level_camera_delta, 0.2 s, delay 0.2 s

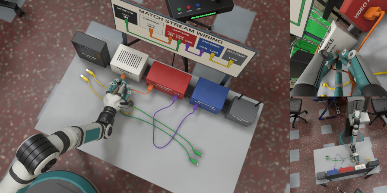R -109 1352 488, 31 23 92, -41 91 -10, 13, tips 0 -15 146, 14 -5 146, 8 12 147, -8 12 147, -15 -6 147. Base. Camera 1403, 0 95 30, 100 0 0

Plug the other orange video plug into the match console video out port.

R501500501500500500499t500500500i500500500m500500500r499496499l505507497 B500500500
